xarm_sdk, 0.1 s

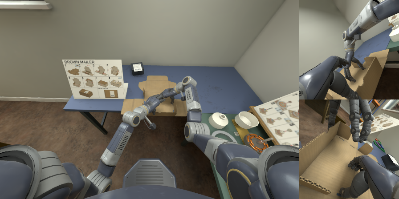R 569 -130 797, 1 1 -100, 15 99 1, 69, tips 16 5 124, 21 89 125, 4 89 125, -12 89 122, -28 91 109. L 472 -60 879, 42 -37 -83, -62 55 -55, 96, tips 17 14 122, 21 -104 125, 4 -106 126, -13 -107 122, -28 -104 102. Base. Head 0 53. Camera 103 1 1433, 61 0 -79, 0 -100 0
right.set_servo_cartesian([568.8, -129.6, 797.0, 179.6, 0.8, 171.5])
right.set_gripper_position(610)
right.move_thumb(16.1, 5.0, 124.3)
right.move_index(20.9, 88.6, 125.5)
right.move_middle(3.8, 89.0, 125.1)
right.move_ring(-12.3, 88.7, 121.9)
right.move_little(-27.6, 91.0, 108.6)
left.set_servo_cartesian([472.2, -60.4, 878.8, -146.3, 0.0, -131.5])
left.set_gripper_position(850)
left.move_thumb(16.7, 14.3, 122.4)
left.move_index(21.2, -104.2, 124.7)
left.move_middle(4.1, -106.3, 125.6)
left.move_ring(-12.5, -107.0, 121.9)
left.move_little(-27.8, -104.3, 102.2)
base.move(0.0, 0.0, 0.0)
head.move(0.1, 52.6)

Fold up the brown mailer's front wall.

right.set_servo_cartesian([566.2, -131.1, 782.5, 179.0, 0.1, 171.9])
right.set_gripper_position(589)
right.move_thumb(12.5, 7.4, 124.4)
right.move_index(21.1, 88.7, 125.5)
right.move_middle(4.0, 88.0, 125.1)
right.move_ring(-12.3, 88.5, 121.9)
right.move_little(-27.6, 91.3, 107.9)
left.set_servo_cartesian([478.5, -61.3, 853.8, -155.5, 0.1, -134.7])
left.set_gripper_position(849)
left.move_thumb(11.2, 9.8, 123.3)
left.move_index(21.2, -105.0, 124.6)
left.move_middle(4.2, -105.7, 125.6)
left.move_ring(-12.5, -106.1, 122.0)
left.move_little(-27.7, -104.0, 102.4)
base.move(0.1, 0.0, 0.0)
